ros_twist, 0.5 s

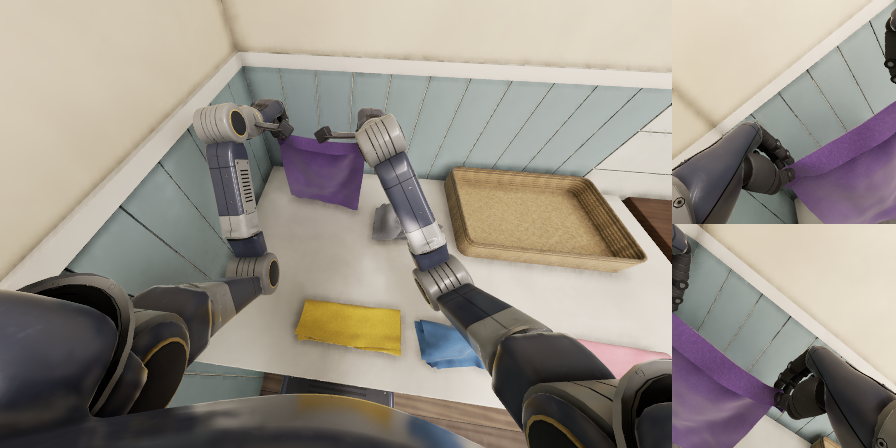R 632 14 299, 44 6 -90, 89 5 44, 0, tips 14 38 124, 22 53 125, 4 53 126, -13 47 122, -28 49 109. L 637 229 301, 44 -6 -90, -89 5 -44, 2, tips 15 -37 125, 22 -53 126, 4 -55 126, -12 -47 122, -27 -49 110. Base. Head 8 55. Camera 106 11 662, 57 8 -82, 14 -99 0

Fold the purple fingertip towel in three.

right_twist: {linear: {x: 0.034, y: 0.009, z: 0.097}, angular: {x: 0.02, y: -0.17, z: -0.02}}
right_gripper: {position: 0.000}
right_thumb: {thumb_x: 0.000, thumb_y: 0.000, thumb_z: 0.000}
right_index: {index_x: 0.000, index_y: 0.000, index_z: 0.000}
right_middle: {middle_x: 0.000, middle_y: 0.000, middle_z: 0.000}
right_ring: {ring_x: 0.000, ring_y: 0.000, ring_z: 0.000}
right_little: {little_x: 0.000, little_y: 0.000, little_z: 0.000}
left_twist: {linear: {x: 0.030, y: 0.009, z: 0.093}, angular: {x: -0.02, y: -0.17, z: 0.00}}
left_gripper: {position: 0.000}
left_thumb: {thumb_x: 0.000, thumb_y: 0.000, thumb_z: 0.000}
left_index: {index_x: 0.000, index_y: 0.000, index_z: 0.000}
left_middle: {middle_x: 0.000, middle_y: 0.000, middle_z: 0.000}
left_ring: {ring_x: 0.000, ring_y: 0.000, ring_z: 0.000}
left_little: {little_x: 0.000, little_y: 0.000, little_z: 0.000}
cmd_vel: {linear: {x: 0.000, y: 0.000}, angular: {z: 0.000}}
head: {pan: 0.00, tilt: 0.00}
